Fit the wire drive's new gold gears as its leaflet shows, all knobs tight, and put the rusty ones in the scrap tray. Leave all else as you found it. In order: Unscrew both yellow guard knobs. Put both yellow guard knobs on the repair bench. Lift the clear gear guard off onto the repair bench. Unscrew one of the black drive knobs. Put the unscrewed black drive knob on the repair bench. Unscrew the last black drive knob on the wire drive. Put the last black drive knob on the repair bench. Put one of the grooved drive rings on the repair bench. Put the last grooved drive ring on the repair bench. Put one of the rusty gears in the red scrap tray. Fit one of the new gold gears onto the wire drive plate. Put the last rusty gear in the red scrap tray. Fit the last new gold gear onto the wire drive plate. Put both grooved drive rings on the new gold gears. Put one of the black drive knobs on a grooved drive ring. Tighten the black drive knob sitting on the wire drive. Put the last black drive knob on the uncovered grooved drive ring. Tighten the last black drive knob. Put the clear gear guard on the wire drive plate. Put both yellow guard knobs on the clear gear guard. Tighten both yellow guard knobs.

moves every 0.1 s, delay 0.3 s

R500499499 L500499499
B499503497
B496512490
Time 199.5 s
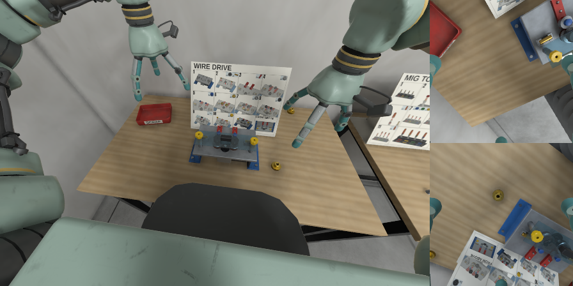C553 R558570316500600500401500517142t500418647i571541647m429541647e616533283 L455561354500600500599500483142t500582647i571459647m429459647e397519318

B492525480
B488538470
B485549461
B482558454
B481564449
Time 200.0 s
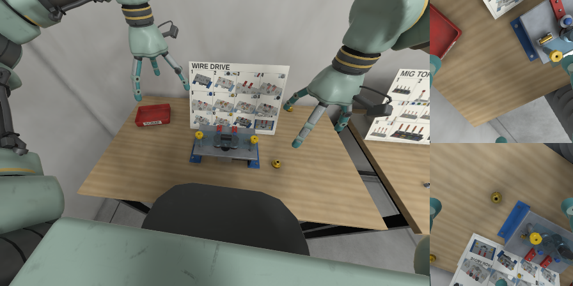C553 R557570316499600500401500517142t500418647i571541647m429541647e615533285 L454561354499600500599500483142t500582647i571459647m429459647e396519316

B481567447
B481567447
B482563450
B483557454
B485548461
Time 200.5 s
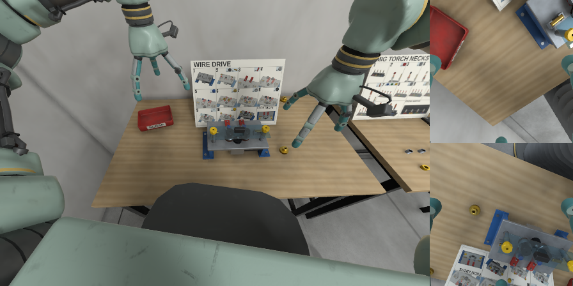C553 R559570316500600500401500517142t500418647i571541647m429541647e619533286 L455561355500600500599500483142t500582647i571459647m429459647e399519317

B488538470
B492525480
L504498499 B496512490
hold
hold
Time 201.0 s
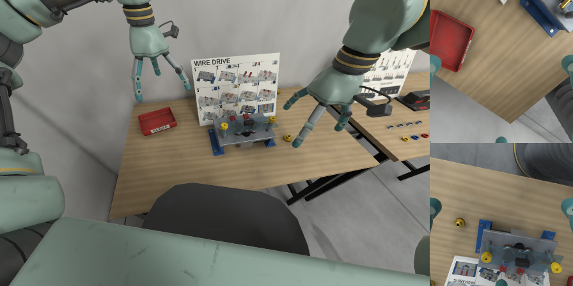C553 R559569316500600500401500517142t500418647i571541647m429541647e618533284 L456561355500600500599500483142t500582647i571459647m429459647e400519318

hold
hold
hold
hold
hold
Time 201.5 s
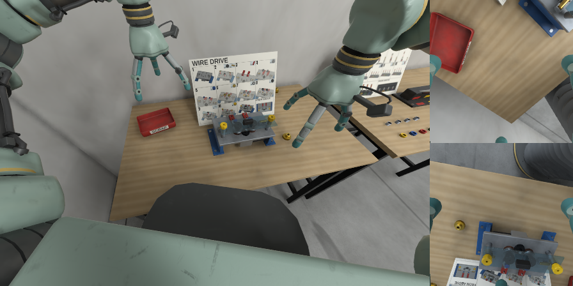C553 R558570316500600500401500517142t500418647i571541647m429541647e616533283 L455561354500600500599500483142t500582647i571459647m429459647e397519318

hold
Rt500503500i497498500m503499500 L502499499500501500500t500497500i497502500m503502500
R500500500500501500500t500512500i490494500m510494500 L502500498500502500500t500488500i490506500m510506500
R499500501500502500500i490494500m510494500 L504501498500504500500t500488500i490506500m510506500
R499501503500503500500t500510500i491495500m509494500 L506502497500507500500t500490500i490506500m510505500
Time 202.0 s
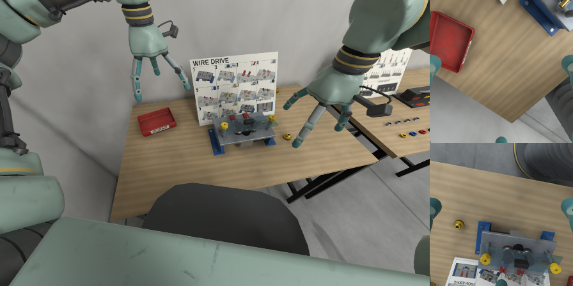C553 R558570316500600500401500517142t500420647i569540647m431540647e616533283 L455561354500600500599500483142t500580647i569460647m431460647e397519318

R499502505500504500500t500507499i491495499m509495499 L509504497500510500500t500493500i491505500m509505500
R499503507500505500500t500506500i491495500m509495500 L512506497500512500500t500494500i490506500m510506500
R499504509500506500500t500505500i491495500m510495500 L515507497500515500500t500495500i490506500m509506500
R498505511500507500500t500506500i490494500m510494500 L518508497500518500500t500494500i490505500m509506500
R498506513501508500500t500507500i490494500m510494500 L520509496501521500500t500493500i490506500m510506500
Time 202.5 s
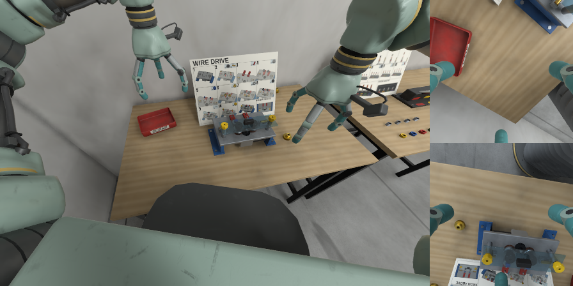C553 R558571318500600500402500521112t500434647i555532647m445532647e616534284 L458563354500600500597500474112t500566647i555468647m445468647e399519319

R498507515501510500500t500508500i490494500m510494500 L522511496501522500500t500492500i490506500m510505500
R498507516501511500500t500508500i490494500m510494500 L523512496500523500500t500492500i490506500m510505500
R498508517500512500500t500508500i490494500m510494500 L524512496500524500500t500492500i490506500m510506500
R497508518500512500500t500508500i490494500m510494500 L524512496500524500500t500492500i489506500m510506500
R497509519500512500500t500508500i489494500m511494500 L524511496500524499500t500492500i489506500m511506500
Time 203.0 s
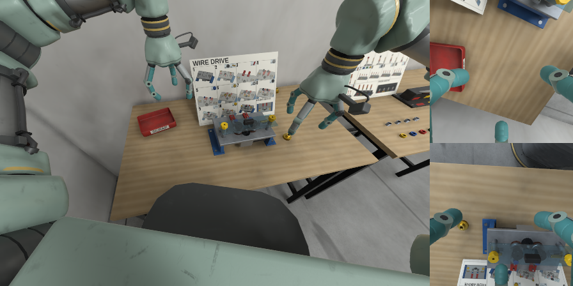C553 R558573323500600500405500532084t500444647i541524647m459524647e614536286 L465567353500600500586500449084t500555647i541477647m459476647e403520322

R497509519500512500500t500511500i489494500m511494500 L523512496500524499500t500489500i489506500m511506500
R498508519500512500500t500512500i495497500m505497500 L523512496500524499500t500488500i495503500m505503500
R497508518500512500500t500512500i495497500m505497500 L523512495500524500500t500488500i495503500m505503500
R497508518501512500500t500512500 L524511495500524500500t500487500
R497509518501512500500t500503499i494496498m506496498 L524511495500524500500t500496499i493504498m507504498
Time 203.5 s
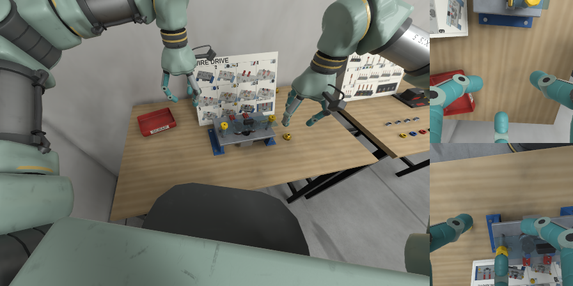C553 R557577332500600499412500548051t500461647i527515647m473515647e610538290 L476573351500600500562500422051t500539647i526485647m473484647e410522325

R498509518501512500500t500514495i480489491m520489491 L524512496500524500500t500486495i481511491m520512491
R498508519501512500500t500503500i498499500m502499500 L523512496500524500500t500496499i496502499m505503499
R498508519500512500500t500512497i489494495m511494495 L523512496500524500500t500487496i489506495m512507495
R497508518500512500500t500498502i510506504m490506504 L523511496500524499500t500503502i511494504m489494504
R497509518500512500500 L523511496500524499500t500503502
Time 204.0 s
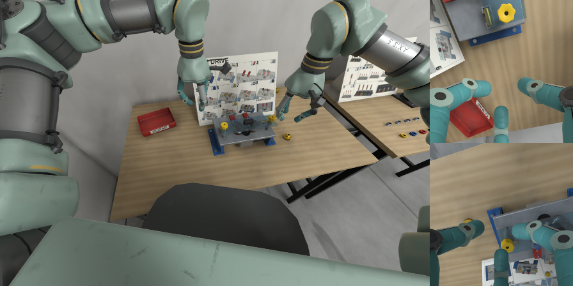C553 R557581339500600500421500562024t500474645i515509643m485509643e607541293 L485578349500600500534500406022t500525645i514492643m486492643e418523328

R497508518501512500500 L523512496500524499500i511494504
R497508518501512500500 L523512496501524500500
R497508517501511500500t500499501 L523512496501524500500
R498508516500510500500 L523511496501524500500e522508506
R497507514500509500500 L522510496500522500500e521510506
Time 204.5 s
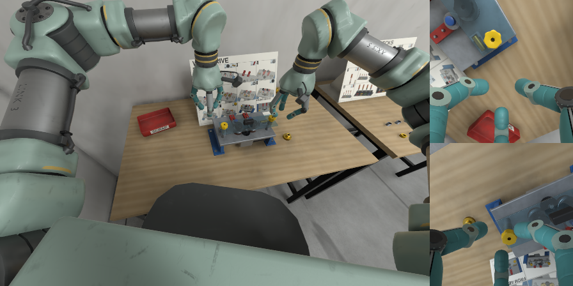C553 R556585346500600500431500573037t500473646i523513646m477513646e603543297 L493582348500600500505500400038t500527646i523487646m477487646e425525330

R498505513500509500500 L520510496500520500500e520509505
R498504511500508499500 L517509496500518500500
R498503509500506500500 L515507497500516500500
R498503507500505500500 L512505497500513500500
R499502505501504500500 L509504497500510500500
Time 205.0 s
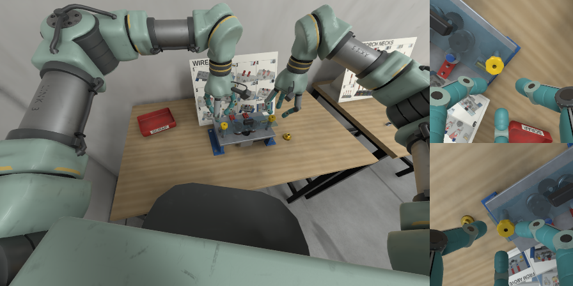C553 R555588352500600500441500581038t500472647i523514646m477514646e599545300 L502587347500600500476500403039t500527647i524486647m476487646e433527331

R499501504 L506503498500507499500
R499500502501502500500 L504502498500505499500
hold
R499499500500501500500
R499499499
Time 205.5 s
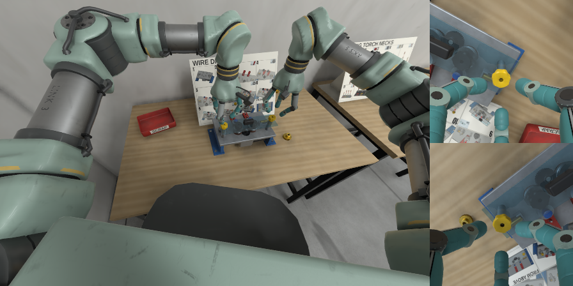C553 R555589355500600500446500584038t500472647i523514646m477514646e598546301 L506589346500600500462500407039t500527647i524486647m476487646e436528332

hold
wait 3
R498497498 L498498498
hold
hold
R499498498 L499498498
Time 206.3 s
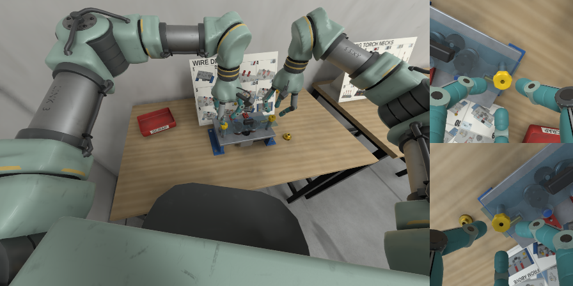C553 R555589355500600500447500584038t500472647i523514646m477514646e598546301 L506589346500600500461500408039t500527647i524486647m476487646e437528332

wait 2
R500501499 L499500499
R500503499 L499503499
R500508499 L499508499500500501500
R500511499 L499512499
R500514499 L500515499
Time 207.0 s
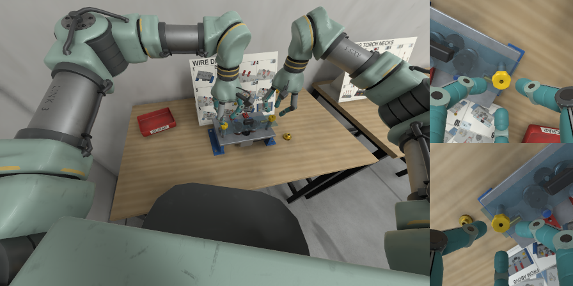C553 R555589355500600500447500584038t500472647i523514646m477514646e598546301 L506589346500600500461500408039t500527647i524486647m476487646e436528332

R500516499 L500516499
R499517499 L499516499
R499516498 L499516499
R499512498 L499513499
R499509498 L499509499
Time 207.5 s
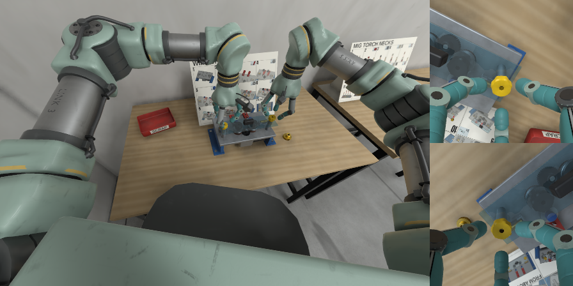C553 R555596355500600500447500585038t500472647i523514646m477514646e598550301 L506595346499600500461500408039t500527647i524486647m476487646e437531333

R499504499500500499500 L499505499
hold
hold
hold
hold
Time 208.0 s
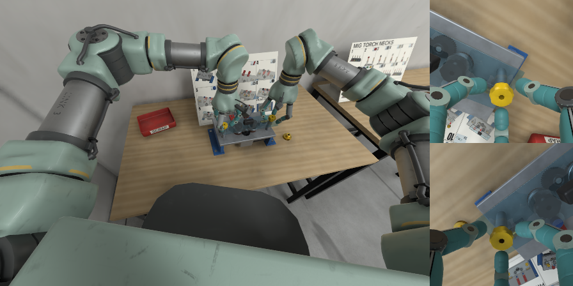C553 R555599355500600500446500584038t500472647i523514646m477514646e598553301 L506599346499600500461500408039t500527647i524486647m476487646e437534333

Rt500509500i494496501m506496501 Lt500492500i493504500m507503500
R499499499500499501500t500503499i497498499m503498499 L500499499501500499500t500497499i497502499m502501499
Rt500511496i487493495m513492495 Lt500490496i487507494m512507495
R499499499500500501500t500505500i495497500m505497500 Lt500495500i496502500m503502500
Rt500503501i498499501m502499501 Lt500498501i498501501
R500499499500497500500t500503499i495497498m505497498 L499498499500496500500t500499500i497502499m502501500
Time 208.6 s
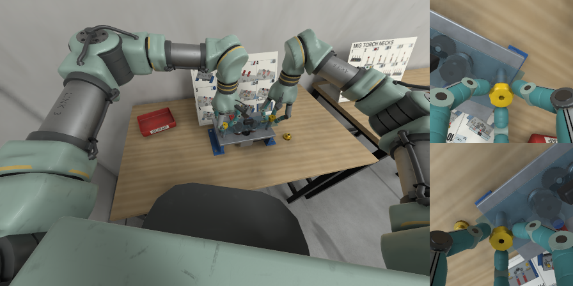C553 R555599355500600500446500584027t500478646i519511645m482511645e598553301 L506599346500600500461500408028t500522645i519489645m481489645e436534333

R499500499500477500500t500513493i483490490m517490490 L499499499500477500500t500490494i485509491m514508492
R499500499500454500500t500520487i474485481m526485481 L499500499500454500500t500483490i478513485m522512486
R499499499500435500500t500520489 L499499499500435500500t500487494i482510490m516509491e500514502
R500498499501426500500i477485484m524488484 L499498499500426500500t500488494
R500498499501424500500t500518490i478484484 L499498499500424500500t500487493i481510489m516510490
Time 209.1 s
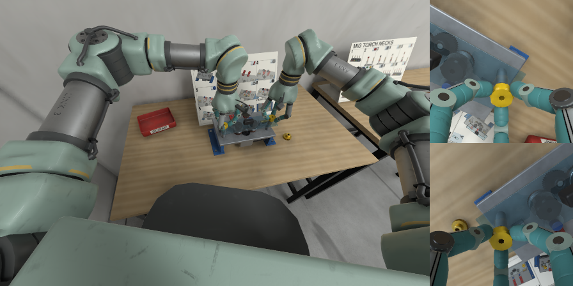C553 R555599355499600500432500573021t500481645i515510645m484508645e598552301 L506599346500600500478500402022t500519645i517491645m484491644e436535333

R500498499500423500500 L500498499500423500500t500484492i479512487m518511489e501517502
R500498499500423500500 L500498499500422500500t500482490i476513484m521513486
R500498499500422500500 L500498499500422500500
R500498499500422500500 L500498499500422500500t500482490i476513484e504519502
R500498499501422500500 L500498499501422500500
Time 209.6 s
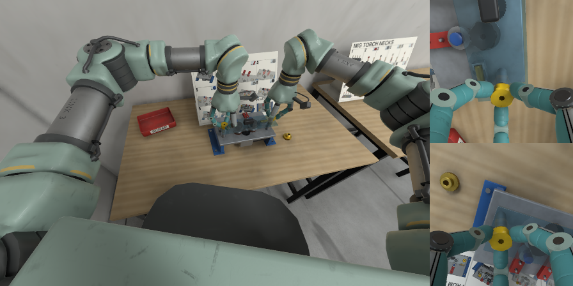C553 R555599355500600499402500481020t500481645i515510645m484508645e599545300 L506599346500600500571500430021t500519645i516491645m485491644e436541334

R500498499500422500500 L500498499501422500500
R500498500500422500500 L499498499500423500500
R500498500500423500500 L499498499500423500500e505520501
R500498500500423500500i478483484m525489484 L499498500500423500500
R500498500501423501500 L500498500500422500500
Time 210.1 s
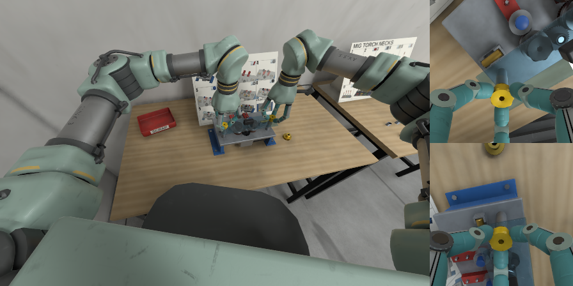C553 R555599355500600499467499405020t500481645i515510645m484508645e599540300 L506599346500600500596500527021t500519644i516490644m484491644e437548335

R500497500500422500500 L499498500500422500500
R500498500500422500500 L499498500500422500500e504508500
R499498500501422500500e497494502 L499498500500422500500
R499498500501422500500 L499498500500422500500t500483491i477515484m522513485e502501500
R499498500501422501500 L499498499500422500500e501501500
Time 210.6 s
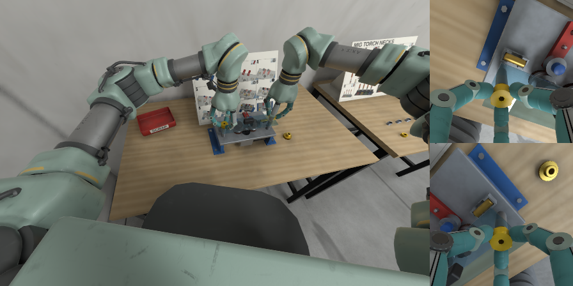C553 R555598355500600499565499424020t500481645i515510645m485509645e598534299 L506598346500600499525501597021t500519644i516490644m484491644e438554335

R499497500500422500500 L499498499500423500500e499498500
R499497500500422500500 L499498500500423500500e500499500
R499497500500423500500 L498498499500423500500e500501500
R499498500500422500500 L498498499500422500500e500501500
R498498499500422500500 L498498499500422500500
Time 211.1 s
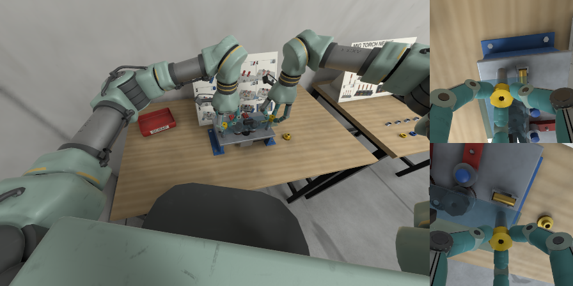C553 R555599355500600500596500529020t500481645i515509645m485509645e598533299 L506599346501600500422501563021t500519644i516490645m485491644e438556334

R498498499500426500500 L498498499500426500500e501501500
R498497499500446500500 L499498499500445500500
R498497499500468500500
hold
hold
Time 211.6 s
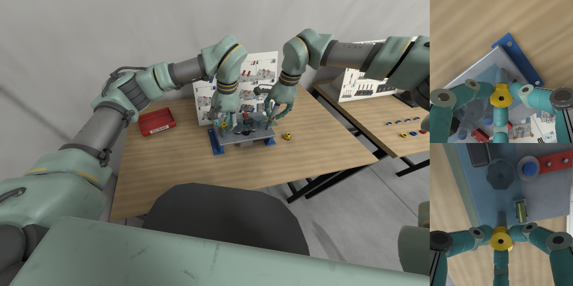C553 R555599355500600500533500594020t500481645i516509645m485508644e597530299 L506599346500600500404500473021t500519644i516491645m485491644e438556334

hold
Ri478483484
Rt500510496i488491493m513494493 Lt500491496i487508493m511507494
R499498499500501500500t500501500i499500500m501500500 Lt500499500i499500500m501500500
R499498499500513500500t500499500i501501500m499501500 L498498499500512500500t500501500i501499500m499499500
R499498499500534500500t500497500i502501500m498501500 L498498499500533500500t500502500i502499500m498499500
R499499499500554500500t500497499i503501499m498502499 L499499499500554500500t500503500i503498500m497499500
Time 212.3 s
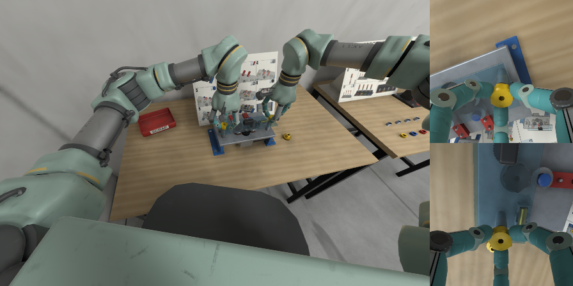C553 R555599355500600500527500596022t500480645i516509645m484509645e597529299 L506599346500600500405500468022t500520645i517491645m485491644e438556334

R499499499500567500500t500497500i503502500m497501500 L499499499500567500500t500506500i505498500m495497500
R499499498500572500500t500498500m497501500 L499499499500572500500t500506501i506497501m493496501
R499498498500573500500m498500500 L499498498500573500500t500505501
R499498498500574500500t500499501i503502501m497502501 L499498499500574500500t500503501i503498501m496498501
R500499498500574500500t500498501i504502501m496502501 L500498499500574500500t500502501m498499501
